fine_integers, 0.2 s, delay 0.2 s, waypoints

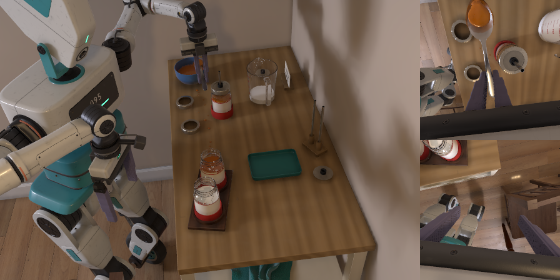R 340 -189 262, 0 0 -100, 21 -98 0, 128. L 242 451 185, 4 -3 -100, 82 57 1, 13. Base. Camera 958 -762 1163, -37 64 -67, 89 44 -8
33966,-18932,26207,31247,3243,3,12800,24152,45112,18480,14409,27381,-152,1349,0,0,0

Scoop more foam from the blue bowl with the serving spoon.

33976,-18891,26139,31303,3196,56,12800,30059,36643,18580,14007,27655,-207,0,-1,0,6
